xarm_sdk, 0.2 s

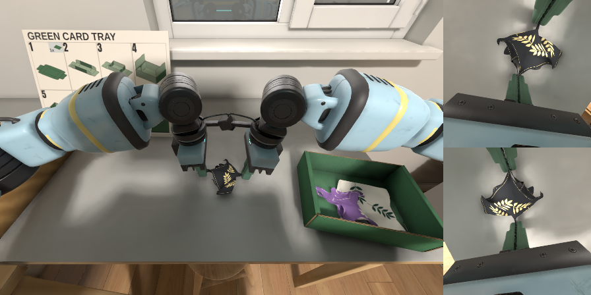R 494 -64 799, -2 19 -98, 100 0 -2, 2. L 503 50 797, -1 -10 -99, -100 -1 1, 2. Base. Head 0 46. Camera 241 0 1153, 70 0 -72, 0 -100 0
right.set_servo_cartesian([493.6, -63.6, 798.5, -178.8, -11.1, 89.8])
right.set_gripper_position(16)
left.set_servo_cartesian([503.5, 49.8, 796.6, 179.5, -6.0, -89.5])
left.set_gripper_position(14)
base.move(0.0, 0.0, 0.0)
head.move(-0.1, 45.8)

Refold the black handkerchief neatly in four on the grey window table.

right.set_servo_cartesian([486.6, -50.6, 798.5, -178.8, -11.1, 89.8])
right.set_gripper_position(1)
left.set_servo_cartesian([496.5, 63.8, 796.6, 179.4, -5.9, -89.5])
left.set_gripper_position(0)
base.move(0.1, -0.1, 0.0)
